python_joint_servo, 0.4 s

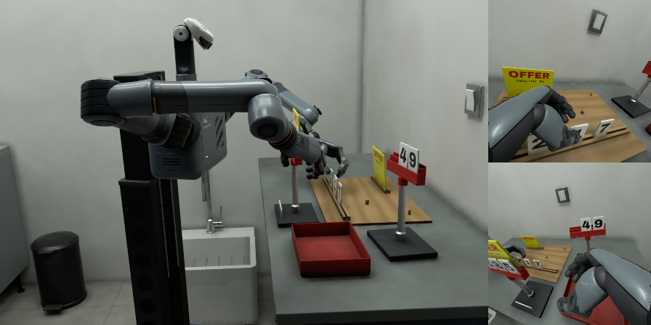R joints 70 118 -63 120 153 -56 8, 447 -274 1086, -32 64 -70, 94 31 -15, 40, tips 17 18 124, 26 75 125, 6 75 124, -15 75 121. L joints 45 101 -58 131 -127 19 -74, 490 152 949, 19 -72 -67, -96 -27 1, 22, tips 17 -27 124, 25 -66 125, 6 -67 124, -14 -66 121. Torso joints 605. Base. Camera 640 -1351 1384, -28 92 -26, 96 28 -5
right.servo_j([1.217, 2.058, -1.107, 2.089, 2.674, -0.982, 0.132])
right.gripper.move(0.040)
right.move_thumb(0.017, 0.018, 0.124)
right.move_index(0.026, 0.075, 0.125)
right.move_middle(0.006, 0.075, 0.124)
right.move_ring(-0.015, 0.075, 0.121)
left.servo_j([0.794, 1.760, -1.006, 2.280, -2.218, 0.338, -1.284])
left.gripper.move(0.022)
left.move_thumb(0.017, -0.027, 0.124)
left.move_index(0.025, -0.066, 0.125)
left.move_middle(0.006, -0.067, 0.124)
left.move_ring(-0.014, -0.066, 0.121)
torso.move(0.605)
base.move(0.000, 0.000, 0.000)

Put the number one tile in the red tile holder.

right.gripper.move(0.039)
right.move_thumb(0.017, 0.019, 0.123)
right.move_index(0.026, 0.074, 0.125)
right.move_middle(0.006, 0.074, 0.124)
left.servo_j([0.744, 1.615, -0.955, 2.280, -2.425, 0.463, -1.141])
left.gripper.move(0.013)
left.move_thumb(0.017, -0.033, 0.123)
left.move_index(0.025, -0.058, 0.125)
left.move_middle(0.006, -0.061, 0.124)
left.move_ring(-0.014, -0.059, 0.121)
